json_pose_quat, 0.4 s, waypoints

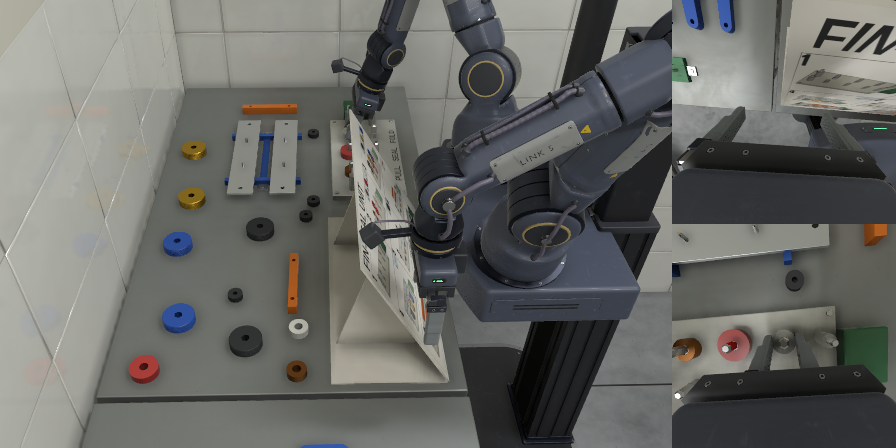R 328 -376 896, 34 0 -94, -1 -100 0, 32. L 252 328 1044, 0 0 -100, 0 -100 0, 110. Base. Camera 405 976 1759, -2 -76 -65, -100 3 0
{"right": {"position": [0.328, -0.376, 0.896], "rotation": [0.002, 0.985, -0.004, 0.173], "gripper": 0.032}, "left": {"position": [0.252, 0.328, 1.044], "rotation": [0.001, -1.000, 0.000, 0.001], "gripper": 0.110}, "base": [0.000, 0.000, 0.000]}

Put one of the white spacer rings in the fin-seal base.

{"right": {"position": [0.328, -0.376, 0.891], "gripper": 0.000}, "left": {"rotation": [0.000, -1.000, 0.000, 0.001]}}
